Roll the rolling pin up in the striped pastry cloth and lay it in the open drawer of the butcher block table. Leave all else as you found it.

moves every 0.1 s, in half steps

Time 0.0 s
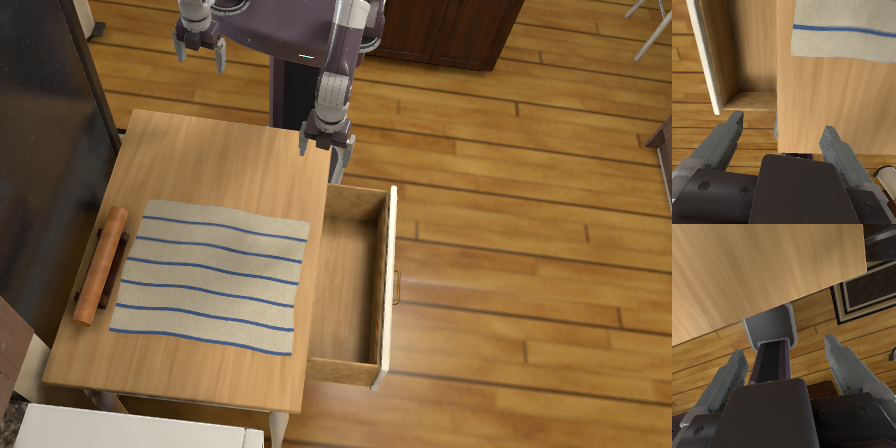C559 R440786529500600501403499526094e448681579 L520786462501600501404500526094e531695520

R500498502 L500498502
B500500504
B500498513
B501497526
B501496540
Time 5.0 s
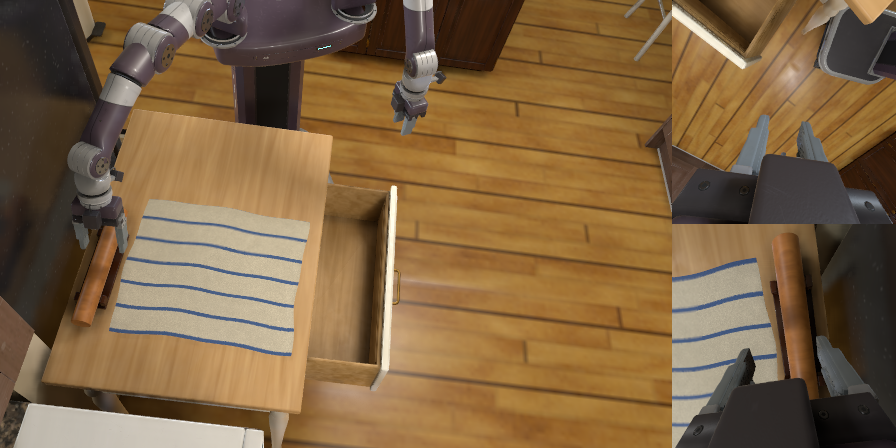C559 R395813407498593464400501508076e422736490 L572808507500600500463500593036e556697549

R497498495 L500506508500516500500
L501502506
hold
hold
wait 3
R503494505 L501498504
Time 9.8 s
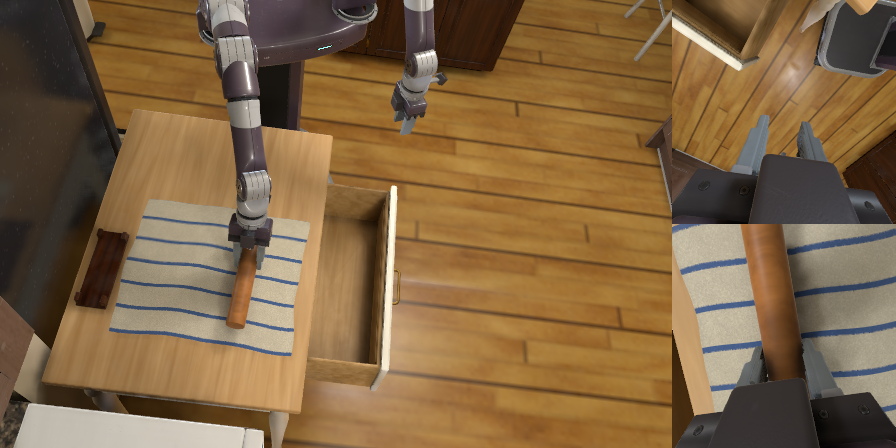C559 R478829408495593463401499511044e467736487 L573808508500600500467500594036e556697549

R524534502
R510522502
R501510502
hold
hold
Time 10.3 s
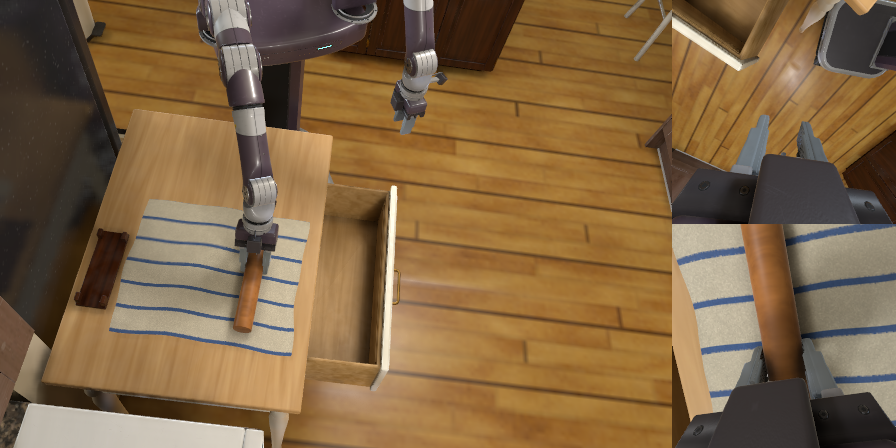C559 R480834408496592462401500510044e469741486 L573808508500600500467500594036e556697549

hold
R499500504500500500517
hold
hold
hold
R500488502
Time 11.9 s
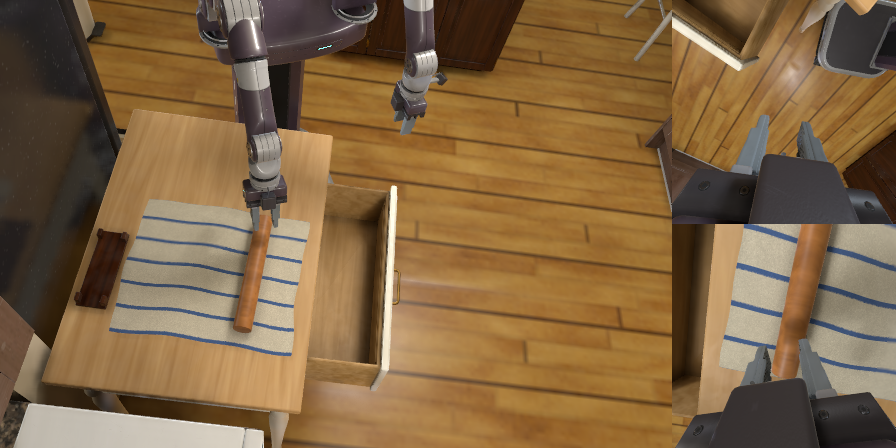C559 R486816432502596472405494469037e469717498 L573808508500600500467500594036e556697549

R517488576513464505500
R515490576513464507500
R515490576511464507500
R516490578511462505500
R516488578513462505500
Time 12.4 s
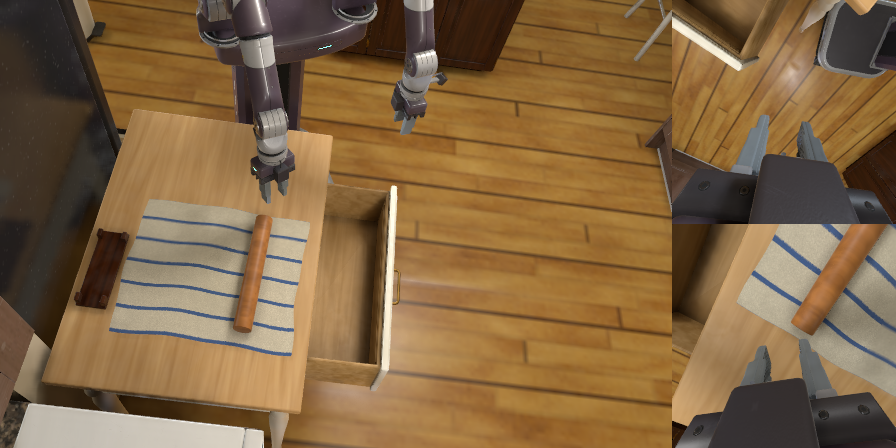C559 R490814451505598483421493439037e470708506 L573808508500600500467500594036e556697549

R515488576513464507500
R515490576513464507500
R514490577513464507500
R514490577511464507500
R513488575511464505500
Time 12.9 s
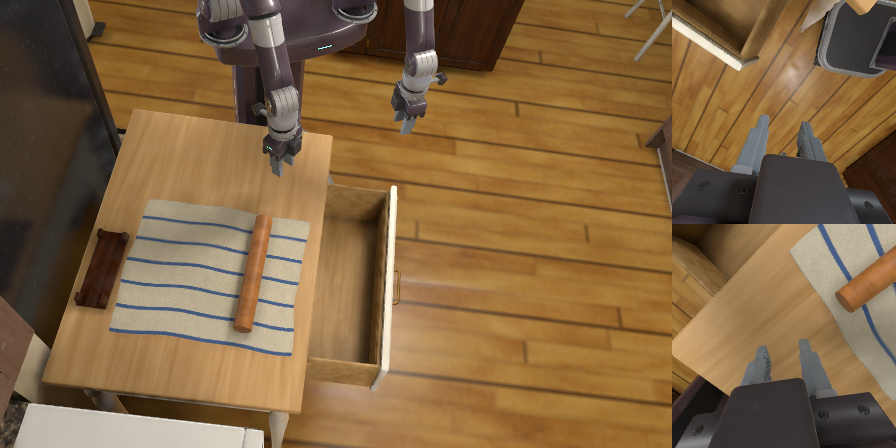C559 R494811471503600493446496416037e472701515 L573808508500600500467500594036e556697549

R512488571511466505500
R511492558509472504500e510482517 Le500500500
R508494543507480504500
R504496528505488503500
hold
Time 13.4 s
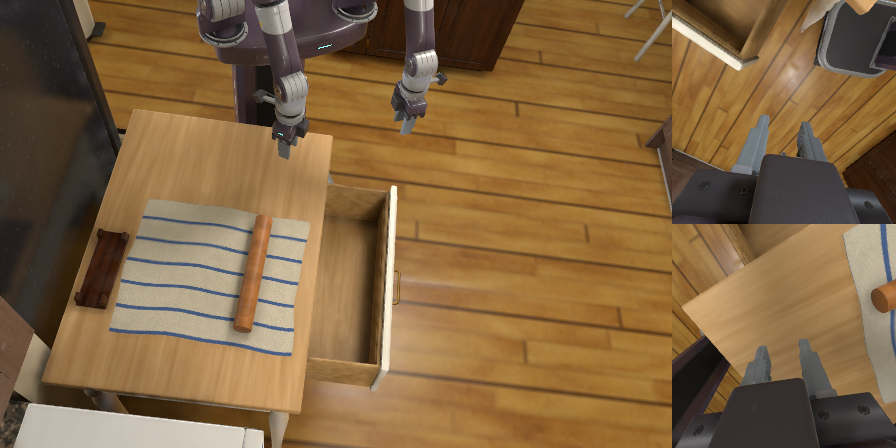C559 R497809482499600500463500407037e474697520 L573808508500600500467500594036e556698549

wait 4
R498500501
hold
hold
hold
B500501498
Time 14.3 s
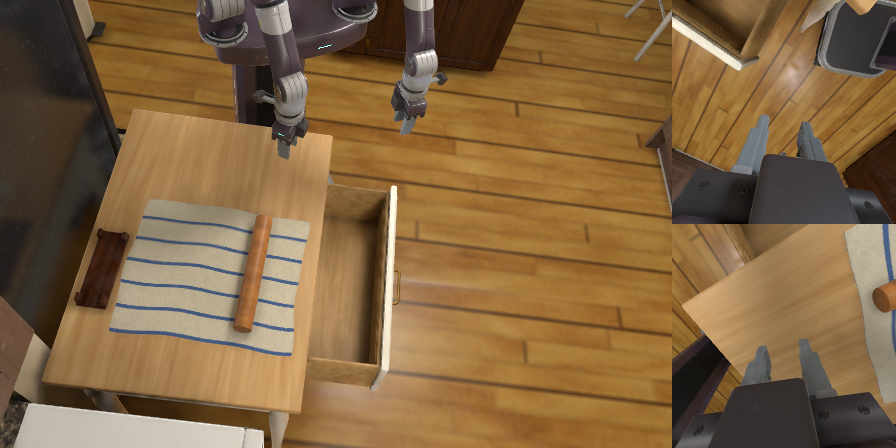C559 R496809482500600500463500407037e474697520 L573808508500600500467500594036e556697549

B501505493
B502510485
B503516476
B503521468
B504526460
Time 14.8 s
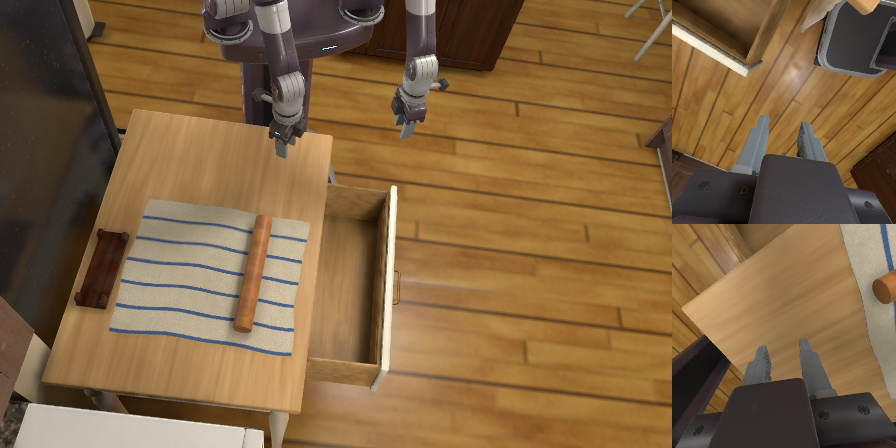C559 R495809483500600500456500410037e476697522 L573808504500600500474500596036e560698545

B506530453
B507535446
B508539439
B509542434
B510545429
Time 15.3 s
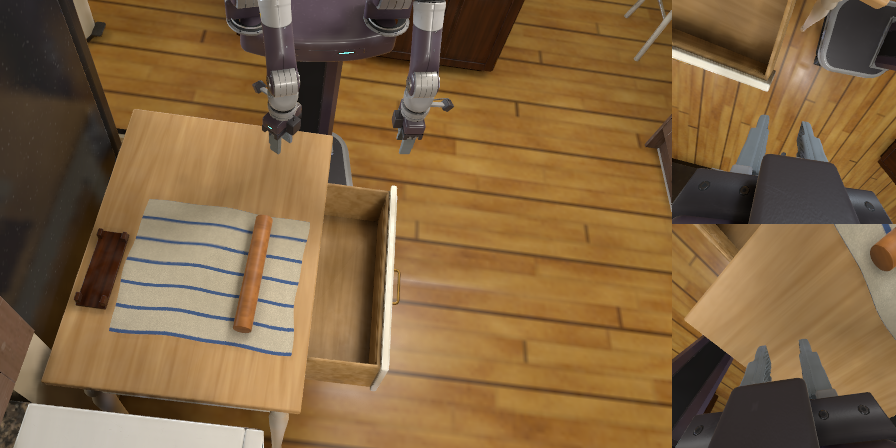C559 R492809486500600500439500421037e481697528 L573808490500600500494500600036e568698534

B511548425
B511551422
B512552419
B512553417
B512553416
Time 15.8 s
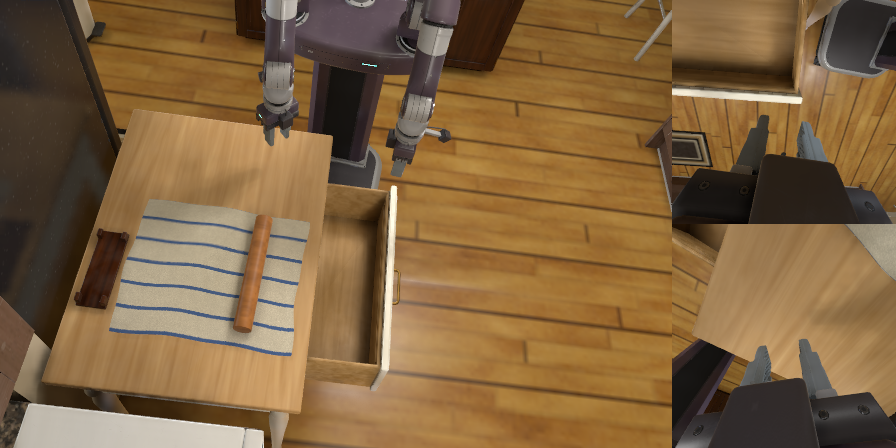C559 R489809491500600500418500442037e491697535 L568808472500600500524500597036e576698515

B512554416
B513554417
B512552418
B511550421
B511548424
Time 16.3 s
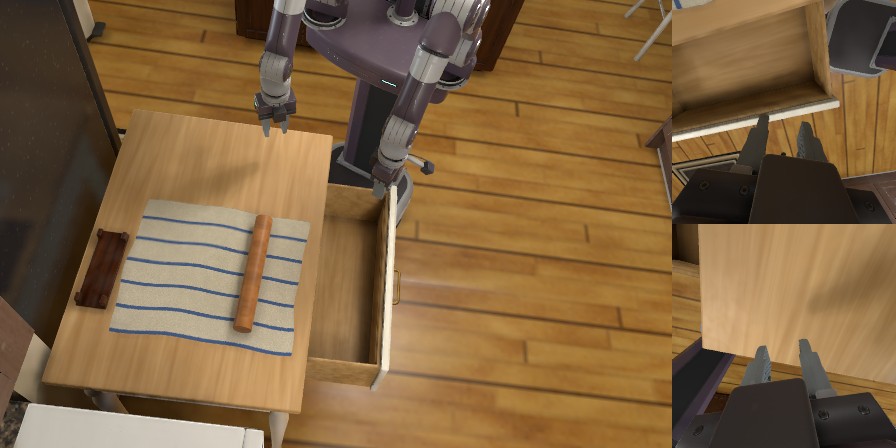C559 R488809497500600501405500470037e503697538 L557808455500600500552500585036e577698493

B510546429
B509543434
B508540439
B507535445
B506531452
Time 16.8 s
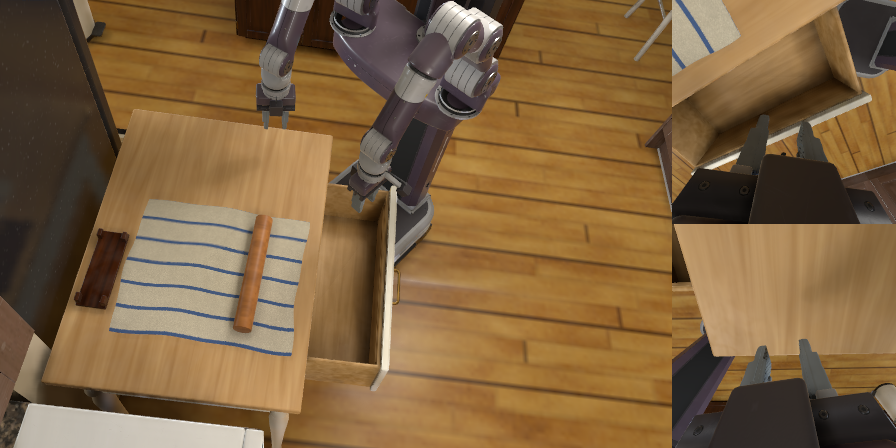C559 R488809502500600501400500494037e513697538 L545808444500600500571500570036e574698477

B505527459
B504522466
B503516474
B502511483
B501505491
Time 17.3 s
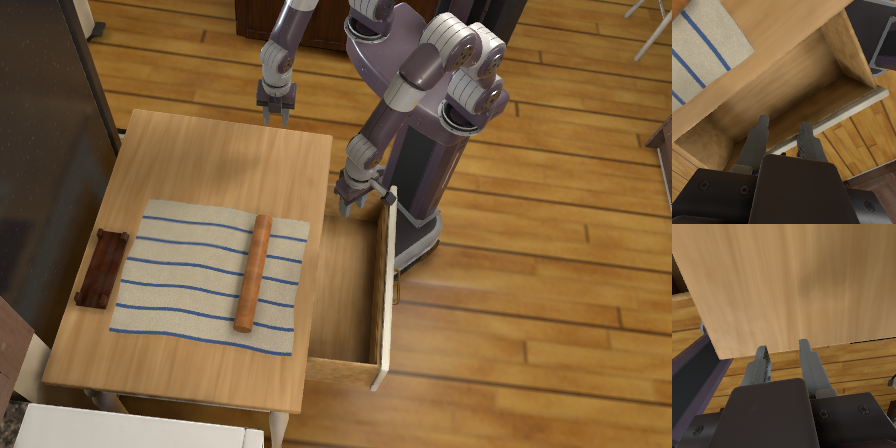C559 R489809504500600501400500505037e517697538 L538808440500600500579500562036e571697469

B501503496
B501507495
B502514490
B504522484
B506530479
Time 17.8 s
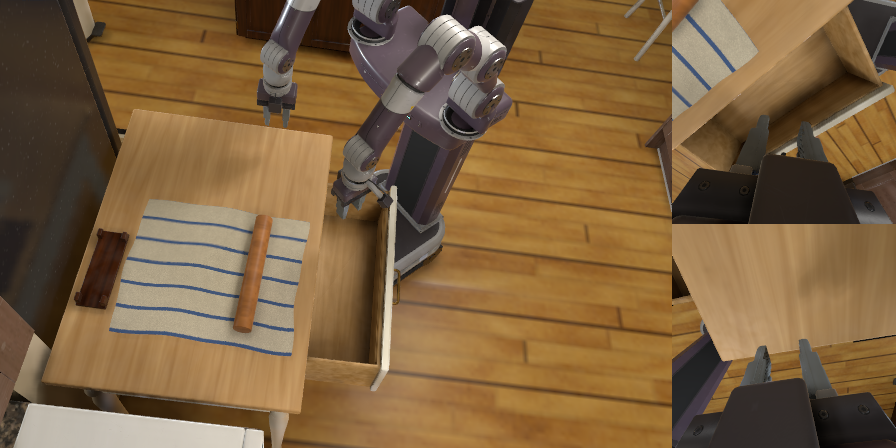C559 R490809503500600500400500509037e520697535 L537808438500600500581500559036e571698465

B507536474
B508542469
B509548464
B510553460
B511557457
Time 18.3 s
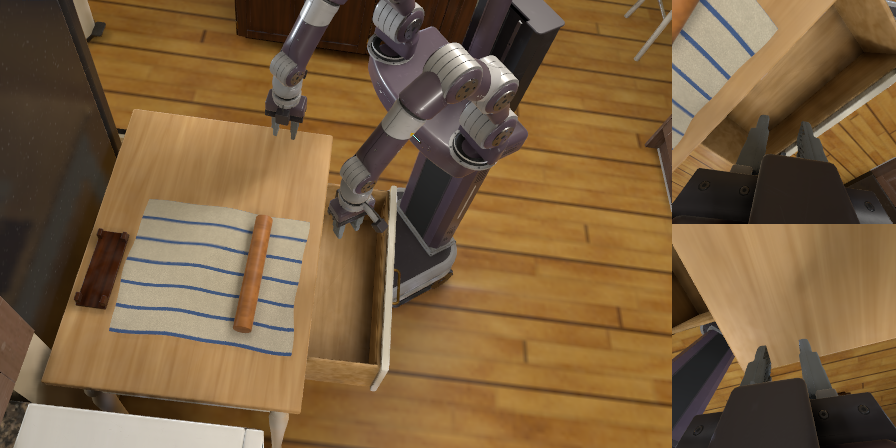C559 R496809494500600500402500521037e529697522 L535808423500600500587500549036e572698446

B513562454
B514566452
B514568450
B514570448
B515571447
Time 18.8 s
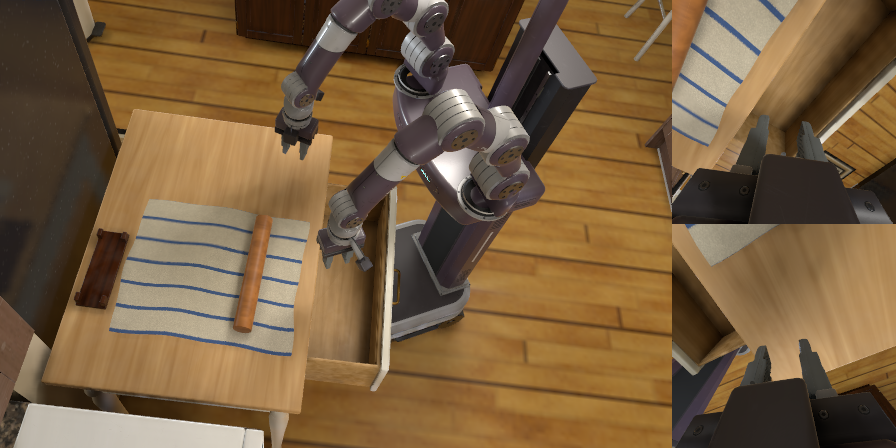C559 R503809478500600500408500538037e541697500 L529808402500600500595500532036e569698418

B515571446
B515571447
B515570448
B514568450
B513565452
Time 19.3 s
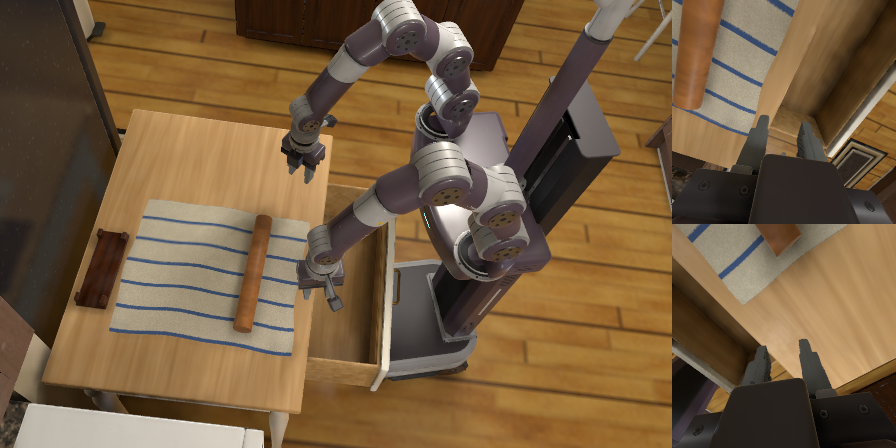C559 R507809461500600500417500555037e548697475 L517808381500600500599500513036e560698389

B513562454
B512557457
B510553461
B509548465
B508542469
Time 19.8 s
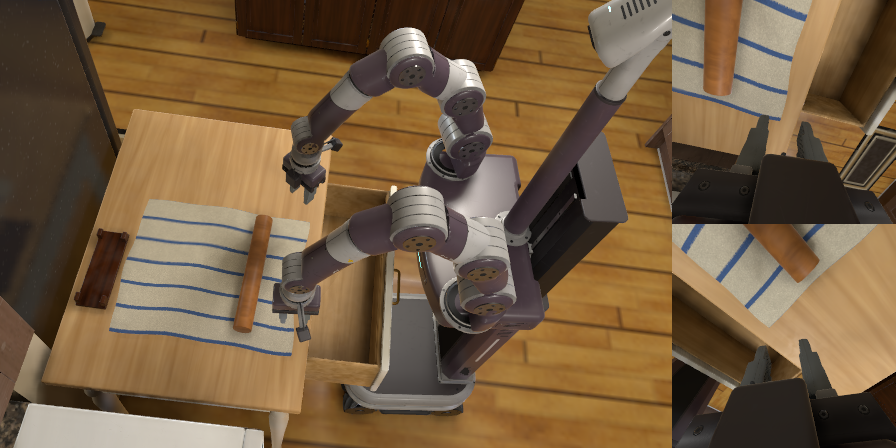C559 R508809447500600500426500568037e551697455 L505808366500600500600500497036e549698368

B507535473
B505529478
B504522484
B503514490
B501507495
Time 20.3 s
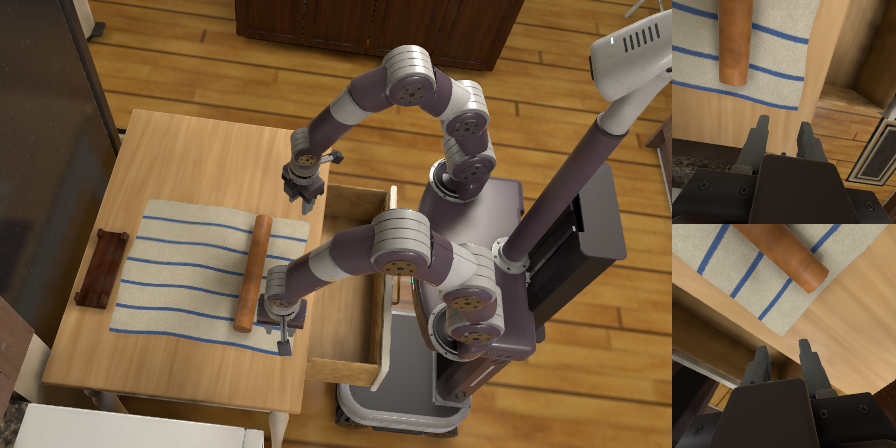C559 R508809440500600500432500573037e551697445 L499808360500600500599500490036e543697358

hold
hold
hold
hold
R501504496500494500500 L501506502
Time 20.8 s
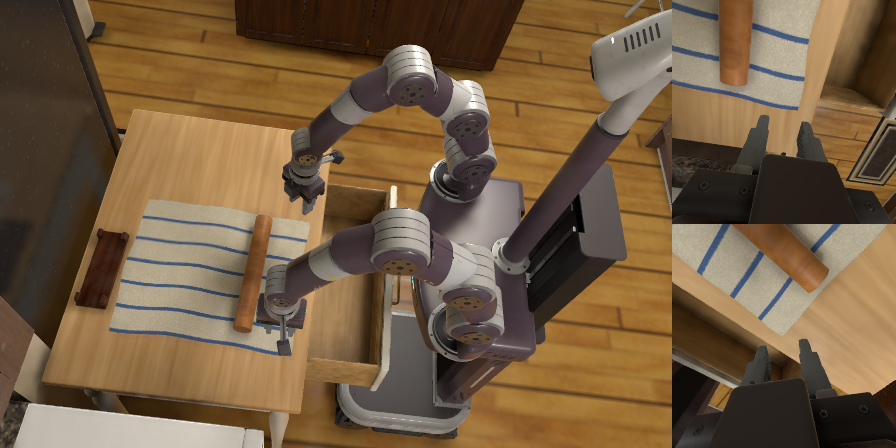C559 R508809441500600500432500573037e551697445 L499808360500600500599500490036e543698358

R501512494500488500500 L501512506
R500520492500480500500 L502518511
R500526490500474500500 L503526513
R501532488500468500500 L502536517
R499534487500466502500 L501542521
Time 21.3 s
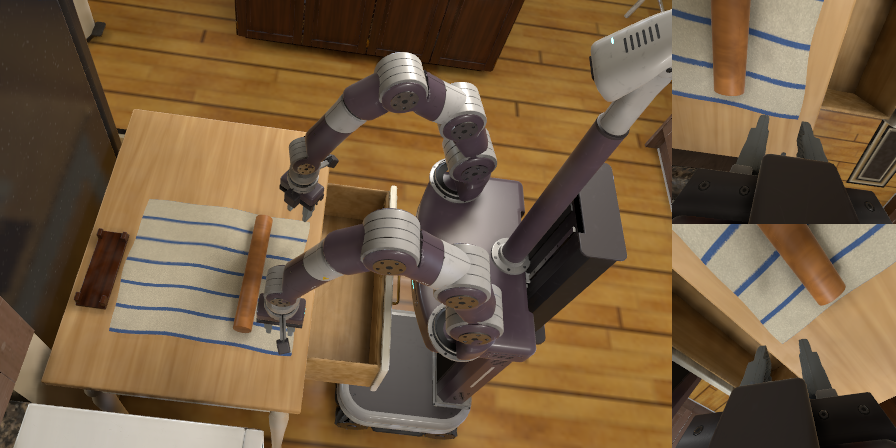C559 R507815438501600500418500558037e547701443 L499815363500600500599500490036e539701360

R499534487500466502500 L501548521500502500500
R499534485500466500500 L501550521
R499534485500464500500 L502548519
R499534487500466502500 L501544513501500502500
R499538487500468502500 L503538507
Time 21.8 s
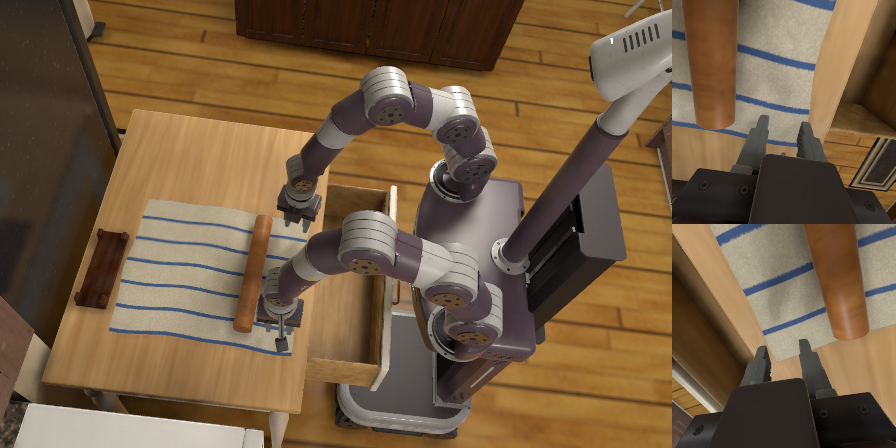C559 R507824435501600500405501531037e542708440 L498827368501600500599499489036e532710364

R502540490500472500500 L503530503
R501538494500478500500 L501520502
R500532498500486502500 L502514500
R502518500 L502506500
hold
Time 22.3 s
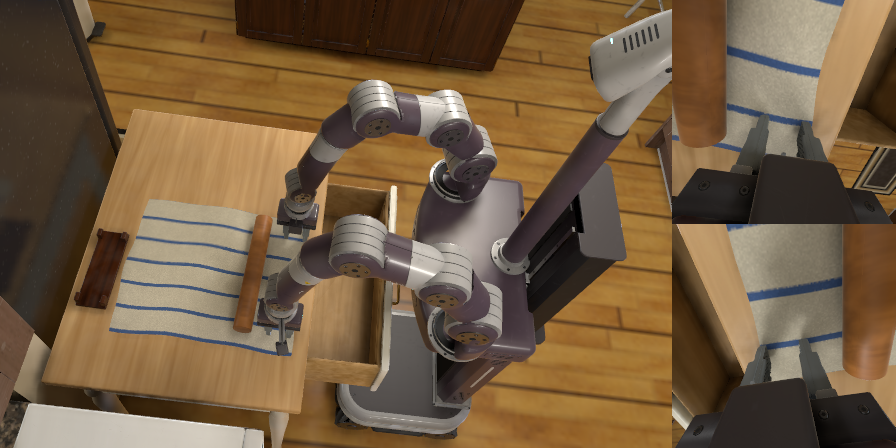C559 R506834433500600500401500511037e537714438 L498834369500600500599500489036e529714364

hold
hold
hold
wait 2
L501498502
hold
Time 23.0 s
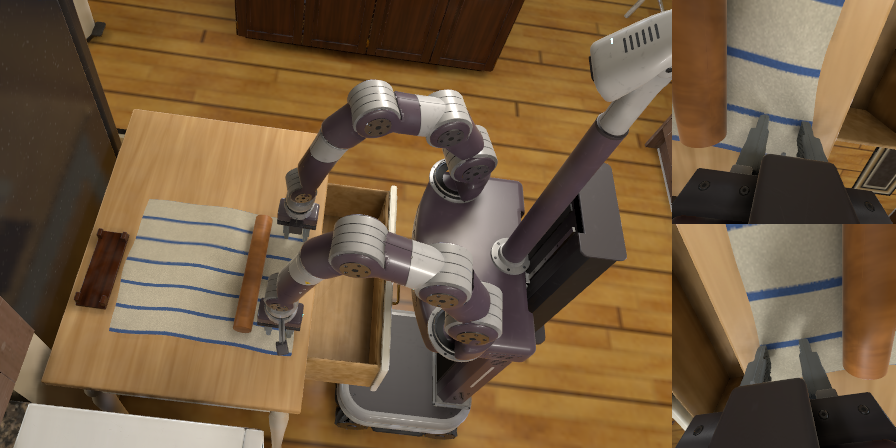C559 R506834433500600500401500512037e537714438 L499834369500600500599500489036e529714364

hold
hold
R502500499 L502500500
R504506499 L500506500
R504508501 L500508498
R504508501 L500508498
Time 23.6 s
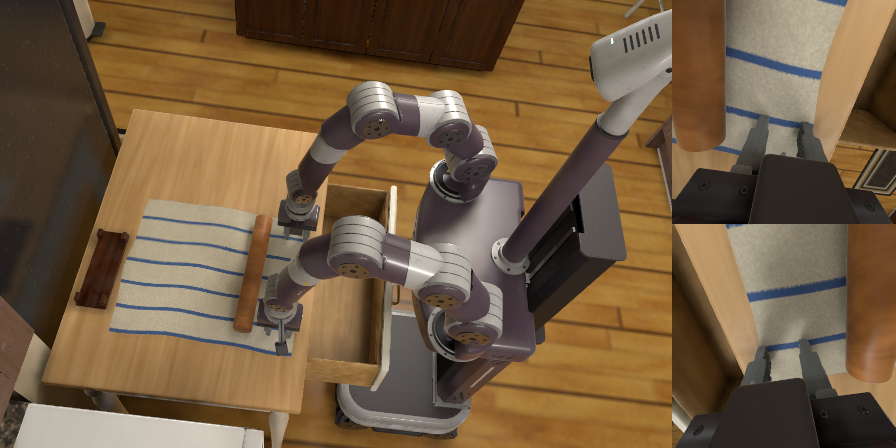C559 R507836433500600500401500512037e537715438 L498835369500600500599500489036e528715364

R502508500 L502508500
R502506500 L502506500
R502508500 L502504500
R502506500
R500504500500500500490 L500504500500500500490
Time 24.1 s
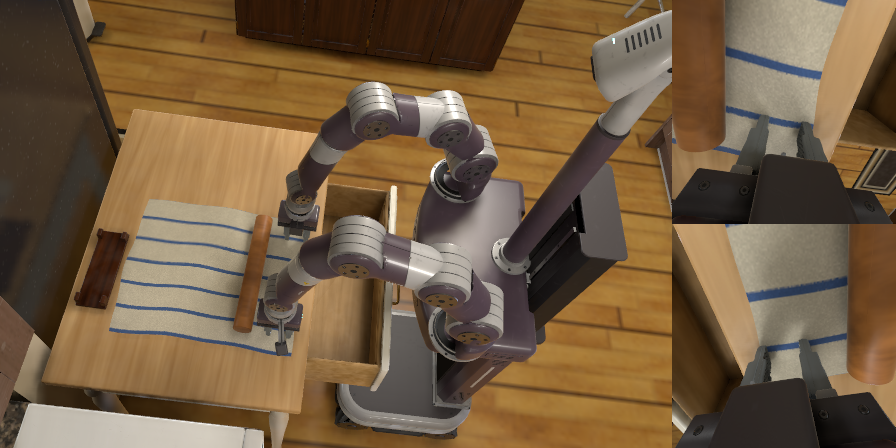C559 R507836433500600500401500512037e537716438 L498835369500600500599500489036e528715364

R496504501 L496504501
R491504502500500500490 L491502502500500502490
R489504502 L489502502
R489502502500500502491 L489504502500500502491
R489502502 L489502502
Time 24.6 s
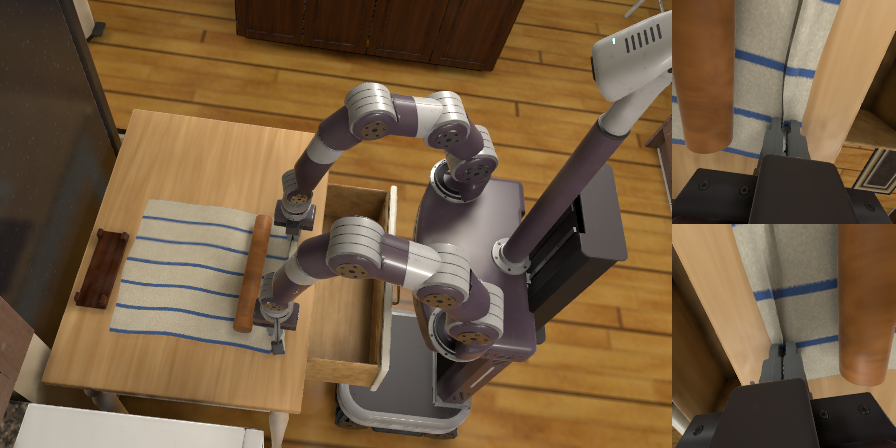C559 R504836433501600500401501512007e536716439 L496835369500600500599500489009e528716365

R489502502500500502495 L489502502502500500495
R489504502 L489502502
L492502500
R498502501
hold
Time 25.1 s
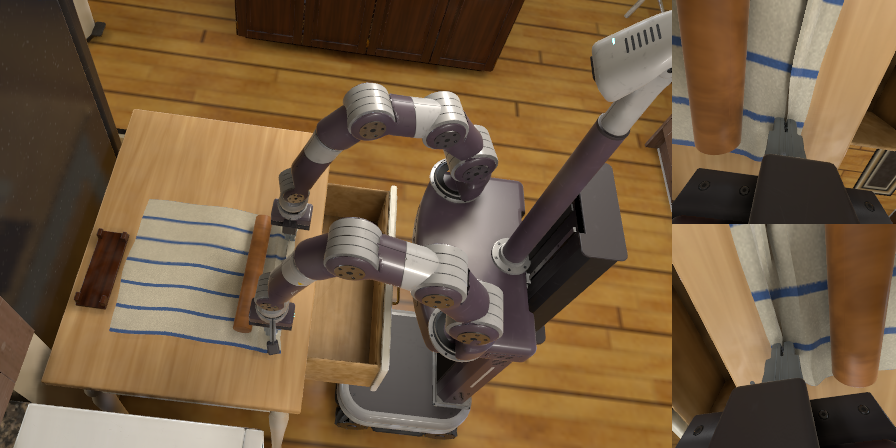C559 R502836434500600500401500512002e535717439 L494835369501600500599499489002e527717364

hold
hold
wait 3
R498492500 L502492500500502502500
R496480501 L502480500
R493466503 L498466501
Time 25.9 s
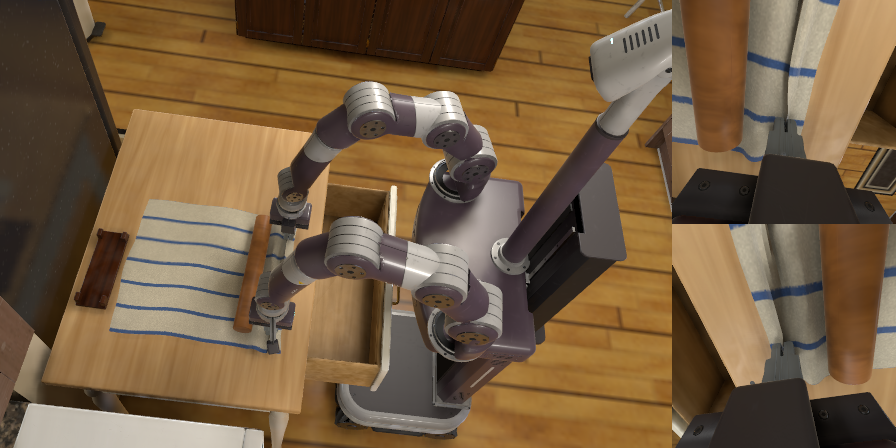C559 R502834434500600500401500512002e536716439 L494833369500600500599500488002e528715364

R491456502 L493458503498500501500
R481454502 L483454504
R469456503 L468456505
R451466507501500502500 L451464507501500502500
R438476508 L437476508
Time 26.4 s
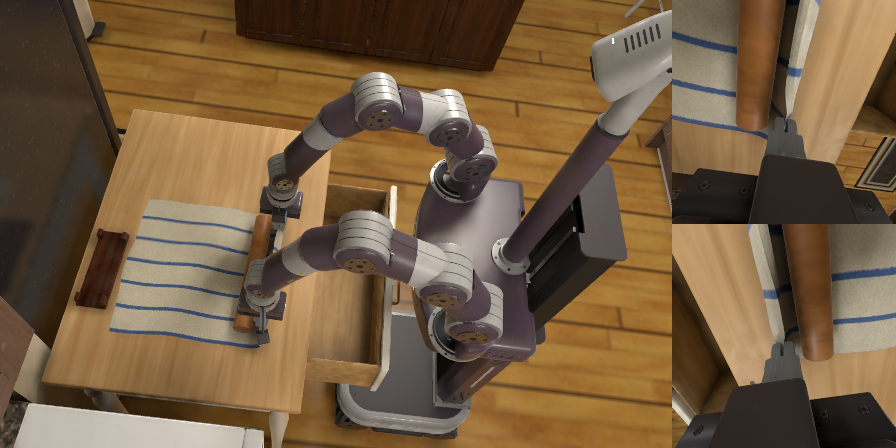C559 R494824435499600500401499512002e538711440 L487822370498600500599502488002e530711364

R430486508 L430486508
R428492508499500504500 L428494510500500502500
R428500508 L430500508501500504500
R432506509501500504500 L432506509501500506500
R438514508 L438514508
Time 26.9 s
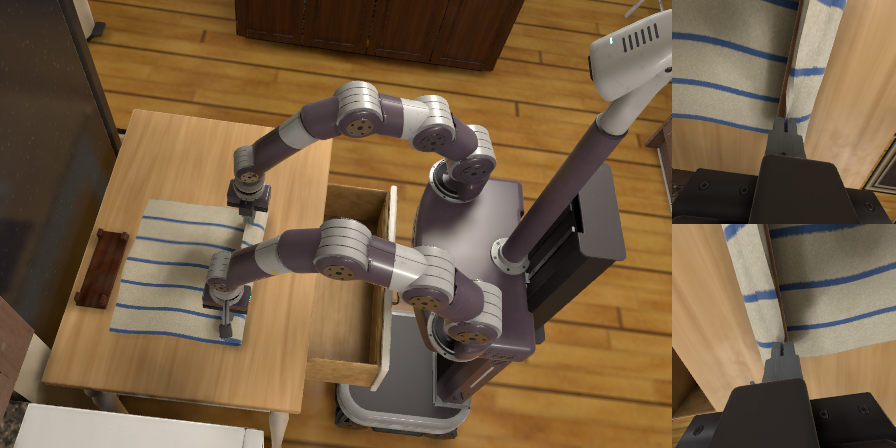C559 R475823437498600500401498512002e530721442 L467821372497600500599503488002e522720365

R445522505 L445522507
R458528504 L458528504
R472532504 L474532504
R487530501 L487530501
R500526500 L498526500
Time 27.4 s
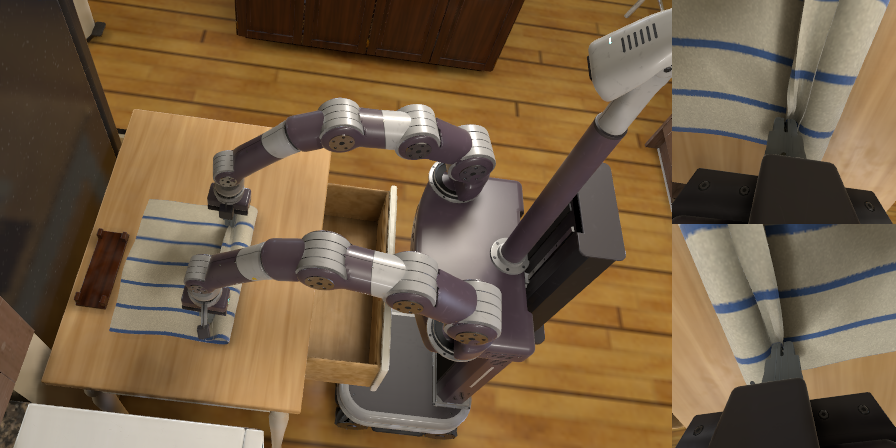C559 R464830438498600501401498512002e524733442 L457829374496600500599504488002e516733366

R517516498 L517516498
R538508497 L538508497500500500500
R557498495 L557500493500500498500
R574498493499500498500 L574498493
R582498491 L584498491499500498500
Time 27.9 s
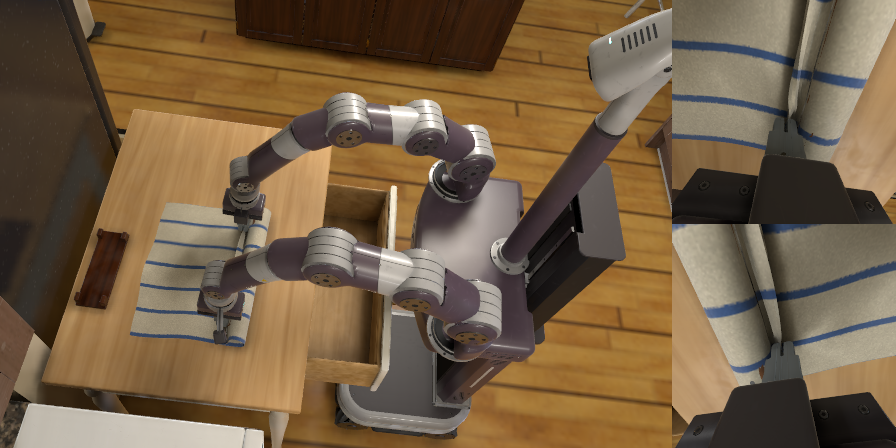C559 R475833437497600500401497512002e527727442 L467831372497600500599503488002e520726365

R586498492501500496500 L587500490
R584498491501500496500 L583500489499500496500
R578500492499500496500 L577500489
R563500494 L563498492
R546498497501500496511 L546498497500500498511
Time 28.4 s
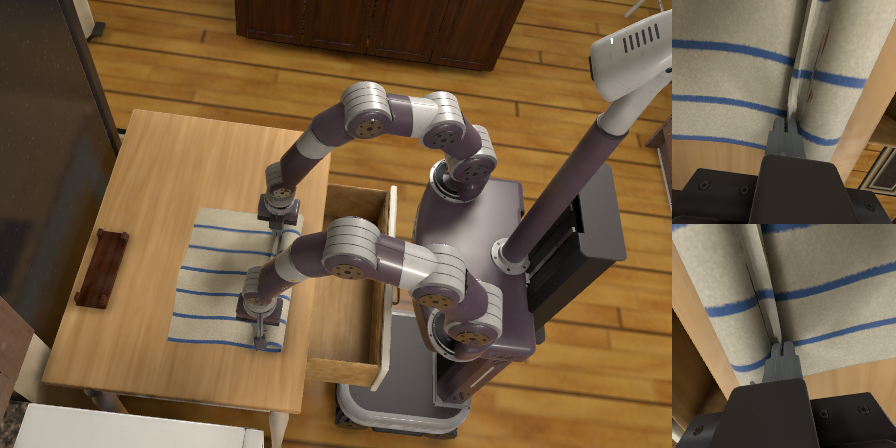C559 R495833434499600500401499512002e535717440 L488831370498600500599502488002e527716365

R521498499500500498500
R502500500500500498521 L502500499499500498524
R491500502 L492500500
R489498502500500500500 L489498502
R494492501 L493492503
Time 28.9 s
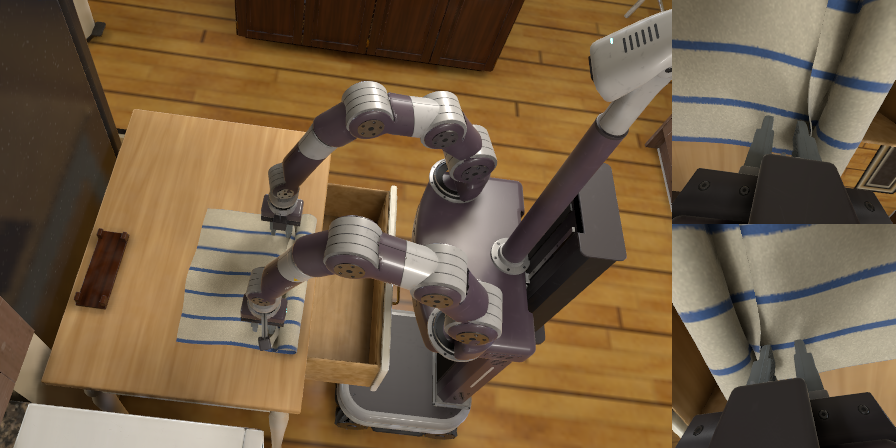C559 R496833434500600500401500512026e535717440 L489832370500600499599500488026e527716365

R496484501 L496482501
R498468501 L498468501
R500454500 L500454500
R513450499 L513450499
R530454495500500500496 L529454499500500500496
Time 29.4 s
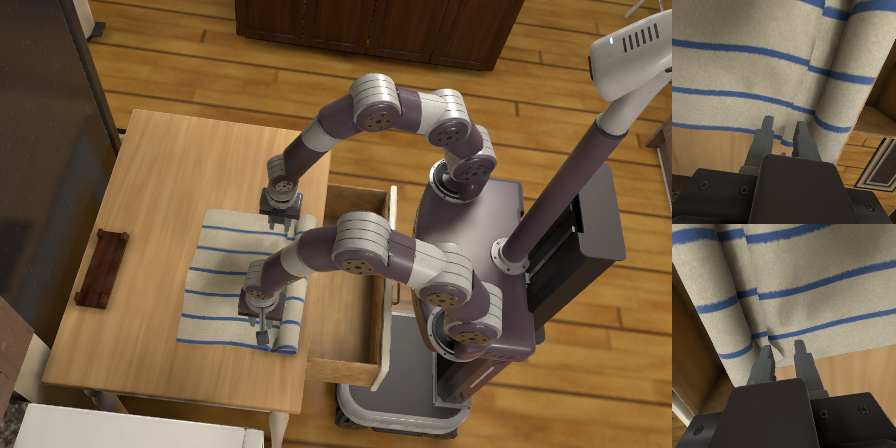C559 R496824434500600500401500512026e539711440 L489823370499600499599501488026e531710364

R553468484 L554468505
R574484474 L576484510
R579498469 L585498514
R573508468 L581506515
R554512470 L560512516
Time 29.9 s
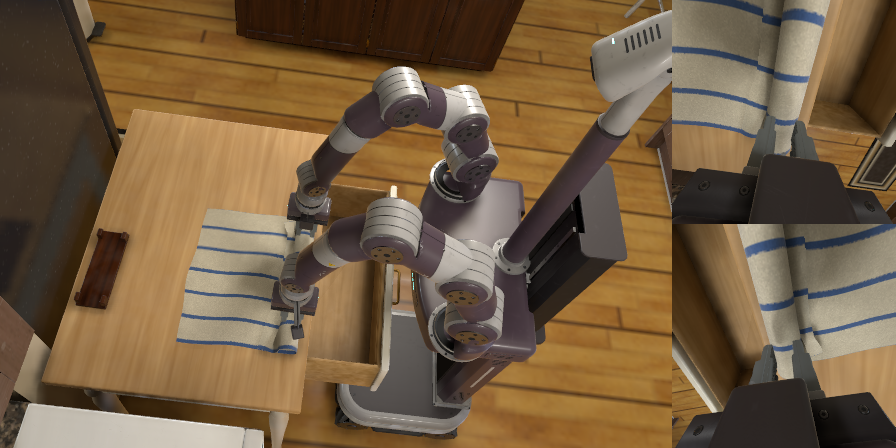C559 R513820428499600501401499512022e548703436 L507819372499600499599501488022e541702366

R535512473 L539512518
R518508486 L520508513
R507504496
hold
hold
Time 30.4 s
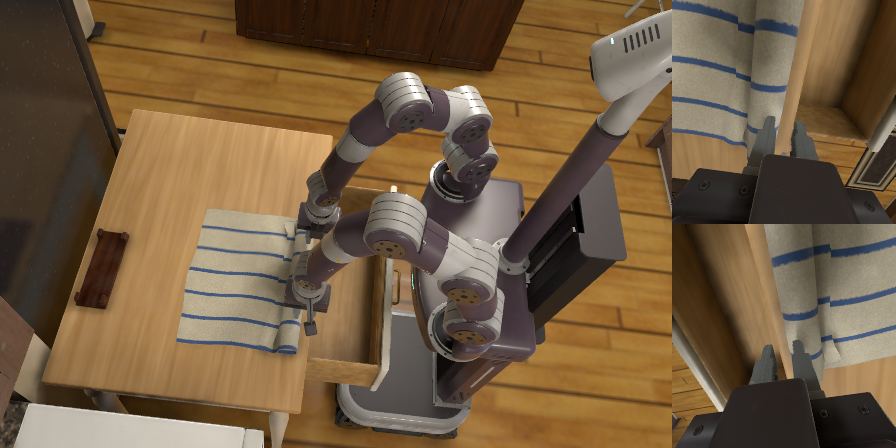C559 R518822424500600500401500512022e549703434 L512821375499600499599501488022e542702368

R504512499 L506512499
R504522499498498500500 L506524499502498499500
R489516502 L492516500
R470502505 L470500503
R457498506 L458496504
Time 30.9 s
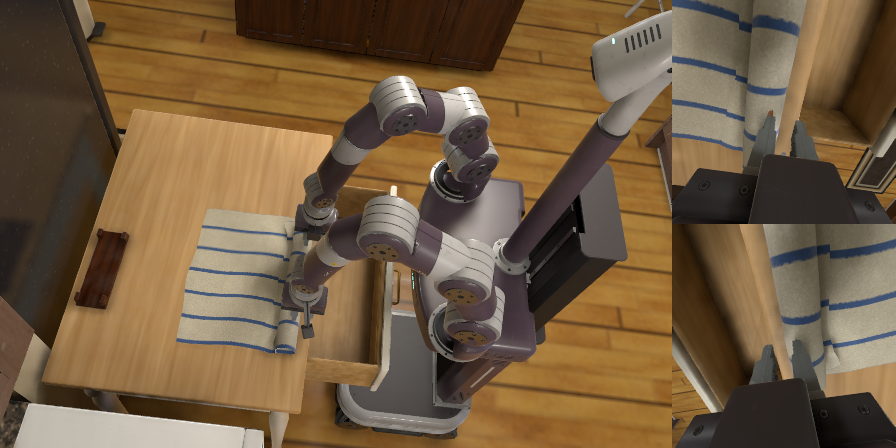C559 R517825424500600500401500511022e546706434 L511824375500600500599500489022e539705368

R452500505 L452500505
R449502506 L449504506
R447504506 L449504506
R443504507 L445502507
R437498508 L438496508
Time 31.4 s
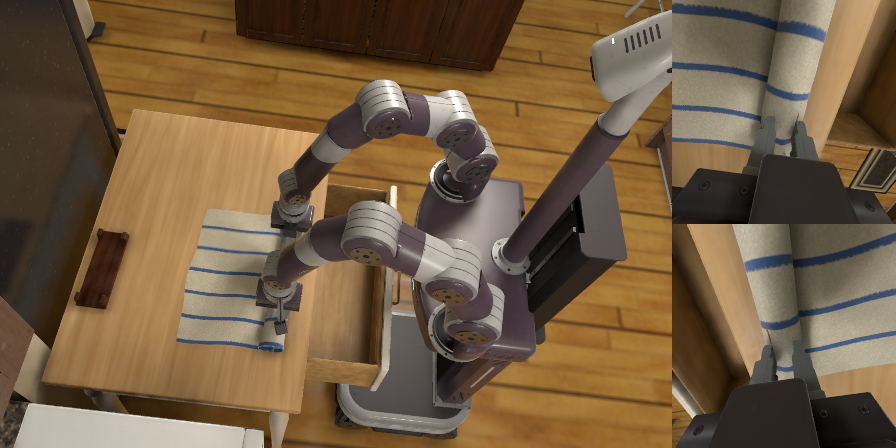C559 R501826426501600500401501511023e540711435 L496824377501600500599499489022e533710368

R435498507 L432498509
R433506507 L433506507
R439510506 L441512506
R449514506 L451516507
R470496503 L472498504
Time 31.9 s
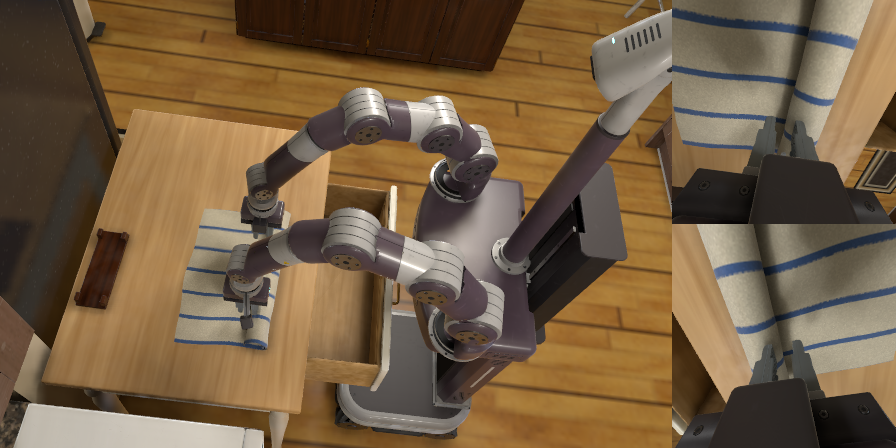C559 R484826428501600500401501511022e532719437 L479825379501600500599499489022e525718369

R496472501 L498474500
R536466496 L536466496
R569478494 L567476493
R582492491 L582492493
R576506491 L576506493
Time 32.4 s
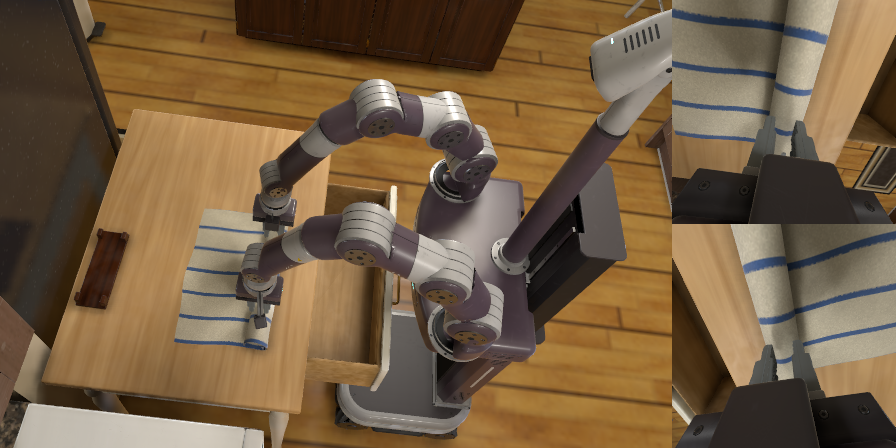C559 R494821427499600500401499511022e539711436 L489820377500600500599500489022e532710368

R544520496 L545520494
R513528499 L513528499
R483518502 L485518503
R468502505 L466502504
R460500505 L458502504
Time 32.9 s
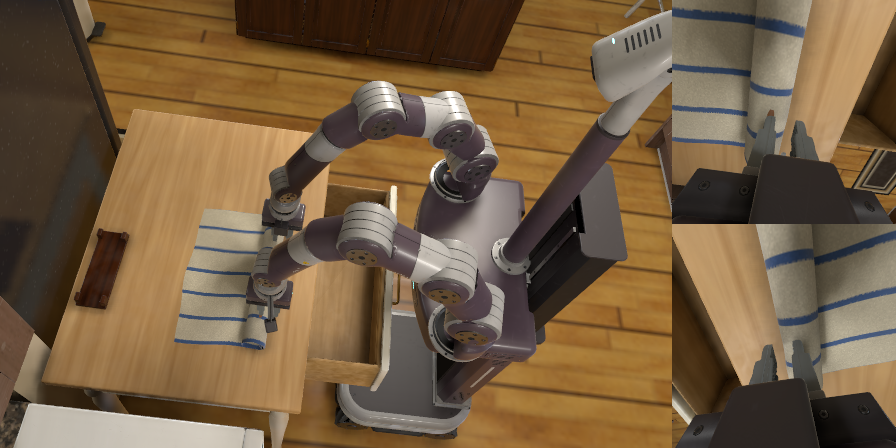C559 R496825427500600500401500511022e538713436 L491824377500600500599500489022e531711368

R452502505 L453502505
R449502506 L449502506
R447506506 L447506506
R443502507 L443504507
R437494508 L438496508
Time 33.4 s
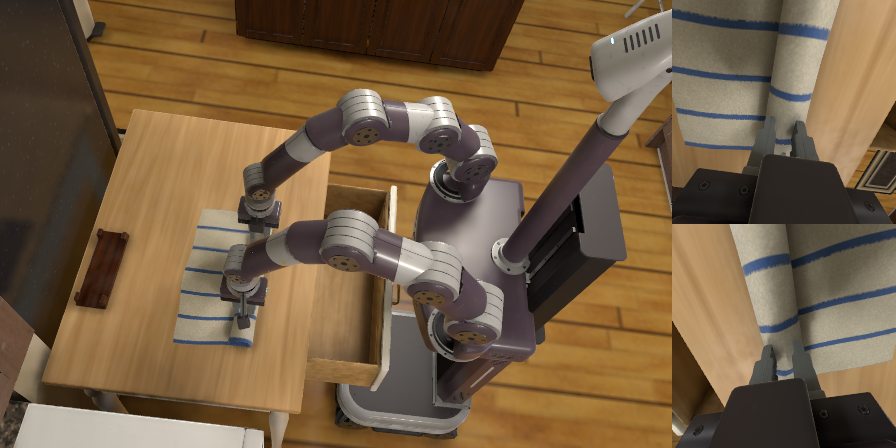C559 R482826428501600500401501511023e532720437 L477824379501600500599499489022e525719369

R433498507 L435498507501500504500
R435504507501500504500 L433506507
R441508506500500508500 L438512508501500506500
R449514506 L449516506501500506500
R470494503 L472496504
